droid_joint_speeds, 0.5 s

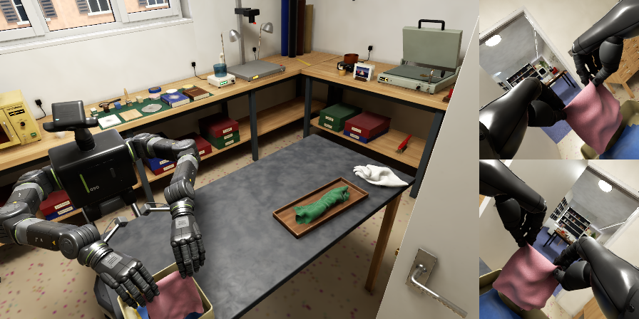R joints 113 13 -97 47 78 -25 26, 816 -35 199, 54 24 -81, 75 31 59, 0, tips 14 44 122, 23 54 126, 4 53 125, -13 47 122, -27 49 110. L joints 112 17 -93 50 76 -26 24, 815 60 200, 54 -23 -81, -75 31 -59, 0, tips 14 -40 126, 20 -54 127, 4 -53 127, -13 -47 122, -28 -49 109. Torso joints 178. Base. Camera 1294 -59 823, -70 46 -54, 59 80 -8

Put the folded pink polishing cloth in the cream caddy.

[-0.02, -0.02, 0.02, -0.05, 0.03, 0.03, -0.05, 1.00, 0.000, 0.000, 0.000, 0.000, 0.000, 0.000, 0.000, 0.000, 0.000, 0.000, 0.000, 0.000, 0.000, 0.000, 0.000, -0.02, -0.01, 0.01, -0.04, 0.02, 0.02, -0.04, 1.00, 0.000, 0.000, 0.000, 0.000, 0.000, 0.000, 0.000, 0.000, 0.000, 0.000, 0.000, 0.000, 0.000, 0.000, 0.000, 0.000, 0.000, 0.000, 0.000]
